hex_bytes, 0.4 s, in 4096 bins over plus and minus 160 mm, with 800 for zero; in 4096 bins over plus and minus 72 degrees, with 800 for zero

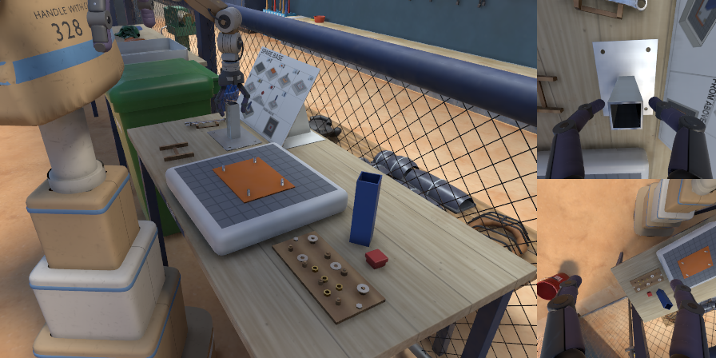R -159 70 475, 0 100 0, 4 0 100, 126, tips 0 -74 146, 0 74 147. L -131 492 1354, -1 100 0, 87 1 49, 64, tips 0 41 146, 0 -40 147. Base. Camera 599, 0 50 87, 100 1 0

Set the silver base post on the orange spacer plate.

80080080080080080000080080080080080080080880196B8008008007C5800800800800800800800800800
